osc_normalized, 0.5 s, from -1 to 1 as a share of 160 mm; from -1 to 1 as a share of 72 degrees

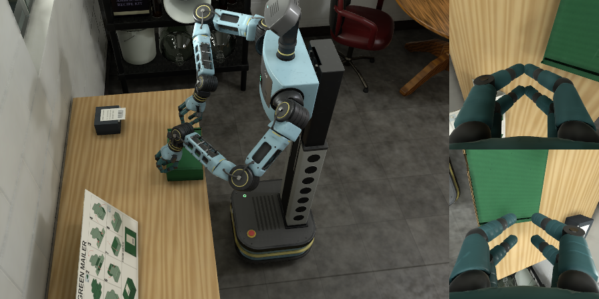R 426 -80 956, 42 0 -91, 91 2 42, 19, tips 18 -18 131, 19 18 131, -19 18 131, -19 -18 131. L 541 132 909, 42 0 -91, -90 -10 -42, 0, tips 19 7 130, 19 -6 130, -19 -5 130, -19 8 130. Base. Camera 438 1286 2395, -8 -63 -77, -99 12 1

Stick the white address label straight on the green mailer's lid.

[0.008, -0.011, -0.005, 0.001, 0.002, 0.000, 0.65, 0.000, 0.000, 0.000, 0.000, 0.000, 0.000, 0.000, 0.000, 0.000, 0.000, 0.000, 0.000, 0.008, -0.011, -0.003, 0.001, 0.002, 0.000, 1.00, 0.000, 0.000, 0.000, 0.000, 0.000, 0.000, 0.000, 0.000, 0.000, 0.000, 0.000, 0.000, 0.001, -0.002, 0.000]
